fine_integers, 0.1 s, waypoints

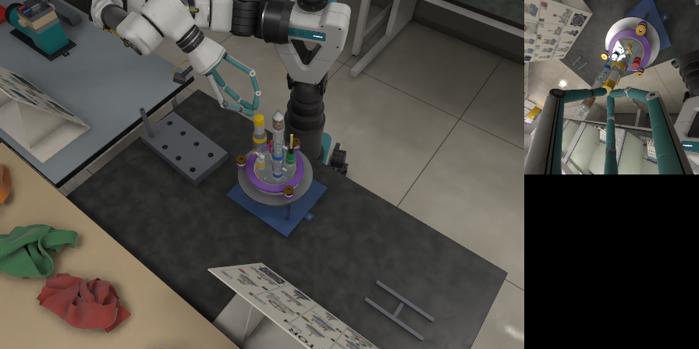R 453 -54 389, 2 63 -78, -100 -1 -4, 5, tips 0 -17 195, 4 0 194, -4 0 194. Base. Camera 1116 190 1130, -54 -18 -82, -29 96 -2
45285,-5355,38874,-18384,17931,6111,469,0,-1744,19511,436,-33,19406,-442,8,19398,0,0,0

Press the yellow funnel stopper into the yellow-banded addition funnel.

45987,-4253,38980,-22134,19554,2302,3331,0,-2282,19986,2022,1104,19952,-2029,1132,19941,36,28,7
